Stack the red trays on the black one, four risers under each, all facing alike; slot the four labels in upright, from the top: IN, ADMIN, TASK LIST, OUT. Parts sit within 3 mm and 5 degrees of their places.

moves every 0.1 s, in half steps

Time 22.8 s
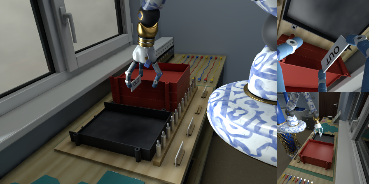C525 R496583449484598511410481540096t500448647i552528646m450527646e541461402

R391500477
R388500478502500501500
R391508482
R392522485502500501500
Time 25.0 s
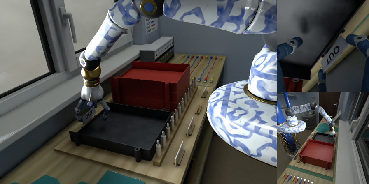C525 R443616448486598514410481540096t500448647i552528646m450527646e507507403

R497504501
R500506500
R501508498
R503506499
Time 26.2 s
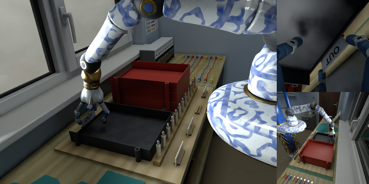C525 R443618446484598512411481540096t500448647i551528646m449526646e507508403

R502502505492500502500
R501504503492500502500
R500506504
R501508503
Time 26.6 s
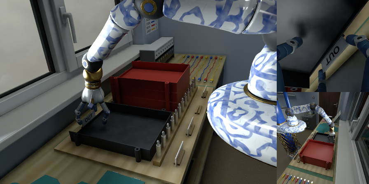C525 R443619447483598508411481541096t500448647i552527646m449526646e508508406

R500510500
R500508500
hold
R500500500
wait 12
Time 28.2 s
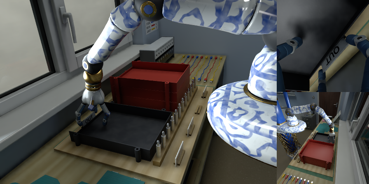C525 R443620446483598508411481541096t500448647i552527646m449526646e508509407

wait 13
Rm506499501
Rt500496500i497501501m502502501
Rt500491500i502503500m497504500
Rt500489500i504504500m496505500
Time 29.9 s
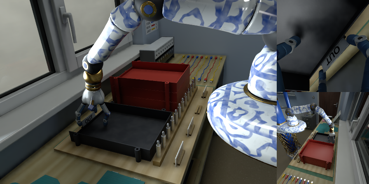C525 R443620446483598508411481541103t500442647i553529647m448529647e508509407

Ri504504500m496505500
Rm497503500
Ri501501500m499501500
hold
R505490498t500509500i496498500m503498500e500490491
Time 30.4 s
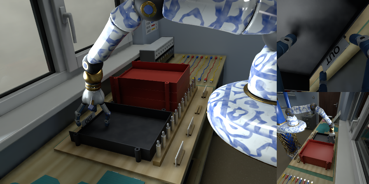C525 R443620446483598508411481541112t500436647i556532647m445532647e508509407

R515468494t500513500i491495500m508495500
R529452482i490494500m510494500
R550448464i490494500m510494500
R565454445499500497500t500503500i490494500m510494500
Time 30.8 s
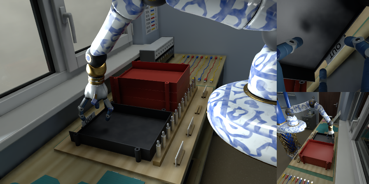C525 R449612442483598508411481541089t500449647i546527647m454527647e511497403

R576468430498500495500t500502500i490494500m510494500
R580480423497500494500t500504500i490494500m510494500
R581486422497500494500t500508500i490494500m510494500
R582488420497500494500t500512500i489494500m511494500
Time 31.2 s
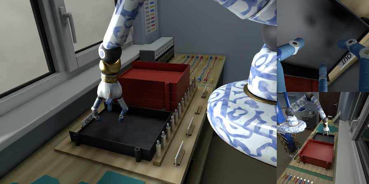C525 R466606427485599507410484541069t500453647i534520647m465520647e518481394

R581488422497500494500t500512500i489494500m511494500
R582488420t500512500i489494500m511493500
R582488420497500494500t500513500i489494500m511493500
R582488420t500513500i495497500m505497500
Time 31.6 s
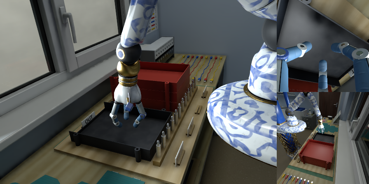C525 R483604410488599505410487541039t500469647i522513647m478513647e527471387

R580488423497500494500t500512500i495497500m505497500
R580488423t500504499i494496498m506497498
R577488424497500494500t500502500i498499500m502499500
R563498437t500502500m501500500
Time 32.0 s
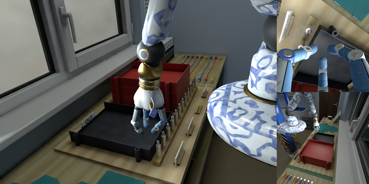C525 R501601393491600504409490541023t500478647i516509646m484509646e536463379

R539518460
R520526481
R507516495
R503504499498500499500
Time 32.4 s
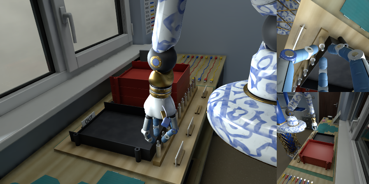C525 R507604388492600504409492541023t500481647i517510647m483510647e535464378

hold
hold
R498520499
R497540498
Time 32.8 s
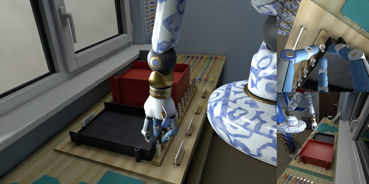C525 R507606387493600503409492541023t500481647i517510647m483510647e533465379

R496546500
R498540499
R503524499
hold
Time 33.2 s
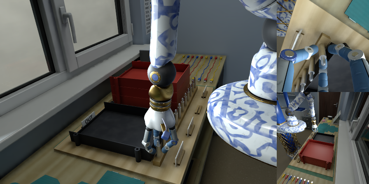C525 R506614387493600503409492541023t500481647i517510647m483510647e526472383

hold
R500498500t500503500i497498500m503498500
Rt500505500i495497500m504497500
Rt500505500m505497500
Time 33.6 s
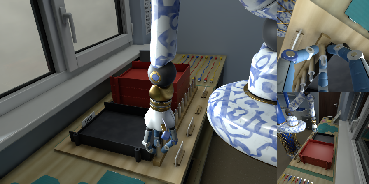C525 R506614387493600503409492541018t500483647i515509647m485509647e526472383

Rt500505500i495497500m505497500
Rt500505500i495497500m505497500
Rt500501500i495497500m501499500
Rt500506497i493496495m508495495
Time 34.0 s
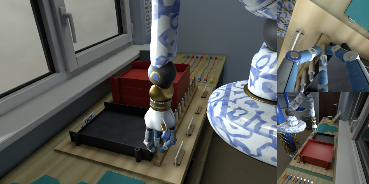C525 R506614387493600503409492541011t500487648i511507648m488507648e526471383

Rt500511493i486492490m515491490
R500496500
R500476500
R496454502m513492492
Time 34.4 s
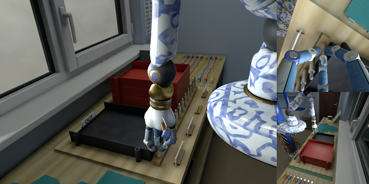C525 R506612387493600503409492541009t500487646i511506646m489506646e528470382

R479438509
R453434517t500512494i485492491m515491491e540472458
R427454528t500513493i484491489m517490489e509498468
R407478535t500515492i482490488m518489487e476524486
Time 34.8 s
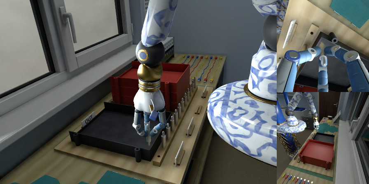C525 R497600391493600503409492541009t500487646i510506646m489506646e535464375

R397492540499502497500t500513494i485492491m516491490e460538498
R394494541t500510495i487494493m512492493
R397492540t500511495i486493492m513491492
R397492540
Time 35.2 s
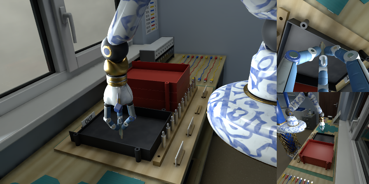C525 R477599398495600502409494542009t500487646i511506646m490506646e526473376

R397492540t500513493i484492490m515490490
R396492538t500511494i486493492m513491492
R396492538t500513493i484492490m515490490
R397494540t500514493i482491489m517489489
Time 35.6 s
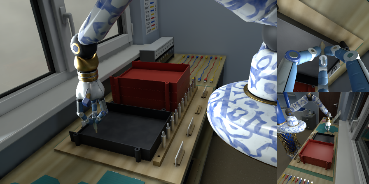C525 R452597408495600502409495542008t500488646i511505646m490506646e515486381

R400496538t500515492i481491488m517488488
R410502534499498502500
R437518522
R469532510
